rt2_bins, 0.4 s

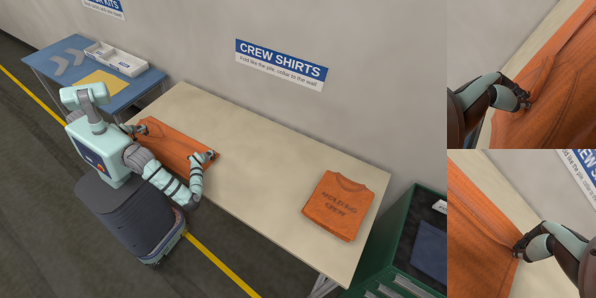R 440 -307 22, 25 0 -97, 97 -1 25, 0, tips 11 33 105, 18 41 105, 2 41 105. L 358 195 28, 24 0 -97, -97 1 -24, 0, tips 13 -33 105, 19 -45 106, 2 -42 104. Base. Camera -301 -977 1317, 50 39 -77, 58 -82 -3

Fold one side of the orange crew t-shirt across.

0 127 128 127 128 155 128 162 127 110 131 129 143 129 128 139 129 127 128 128 128 154 128 148 127 148 131 128 112 128 128 116 128 128 128 128
